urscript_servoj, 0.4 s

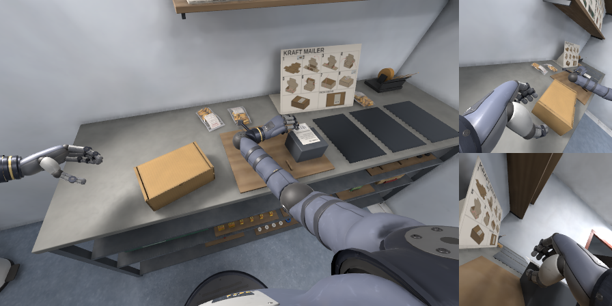R joints 37 7 -23 51 -77 -100 95, 609 -418 905, 5 -87 -49, 3 -49 87, 29, tips 15 25 125, 21 69 125, 4 69 126, -13 69 122, -28 72 110. L joints 99 66 -126 81 -6 53 143, 523 290 990, -33 -75 -57, -92 40 0, 63, tips 15 -8 125, 21 -86 125, 4 -85 125, -12 -86 122, -28 -88 109. Torso joints 714. Base. Head -16 50. Camera 124 -21 1421, 62 -17 -77, -27 -96 0
servoj([0.6429, 0.1277, -0.3998, 0.8848, -1.3497, -1.7483, 1.6584]) # right
rq_move(178) # right
set_thumb([0.015, 0.025, 0.125]) # right
set_index([0.021, 0.069, 0.125]) # right
set_middle([0.004, 0.069, 0.126]) # right
set_ring([-0.013, 0.069, 0.122]) # right
set_little([-0.028, 0.072, 0.110]) # right
servoj([1.7333, 1.1578, -2.2038, 1.4133, -0.1101, 0.9172, 2.4998]) # left
rq_move(88) # left
set_thumb([0.015, -0.008, 0.125]) # left
set_index([0.021, -0.086, 0.125]) # left
set_middle([0.004, -0.085, 0.125]) # left
set_ring([-0.012, -0.086, 0.122]) # left
set_little([-0.028, -0.088, 0.109]) # left
set_torso([0.714])
set_base([0.000, 0.000, 0.0000])
set_head([-0.2729, 0.8746])

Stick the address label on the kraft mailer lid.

servoj([0.6416, 0.1462, -0.3907, 0.8877, -1.3399, -1.7291, 1.6606]) # right
rq_move(179) # right
set_little([-0.028, 0.072, 0.109]) # right
rq_move(89) # left
set_ring([-0.012, -0.085, 0.122]) # left
set_base([0.000, 0.000, 0.0004])
set_head([-0.2711, 0.8755])
